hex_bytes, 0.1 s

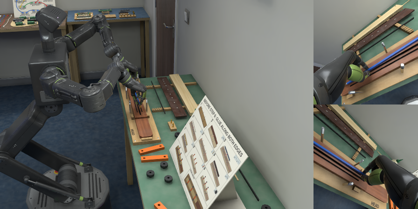R -91 824 1506, 2 100 -8, 98 0 20, 0, tips 16 40 124, 17 55 126, 6 45 63, -10 42 56, -22 41 51. L -147 846 1787, 1 100 -7, -98 0 -19, 0, tips 15 -39 124, 16 -54 125, 7 -45 63, -10 -42 56, -22 -42 51. Base. Camera 916, 0 48 87, 100 0 0

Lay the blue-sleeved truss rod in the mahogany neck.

80580981E800800800FFF8008008008008008008008008008008008008008008007FA7F981D800800800FFF800800800800800800800800800800800800800800800800800800
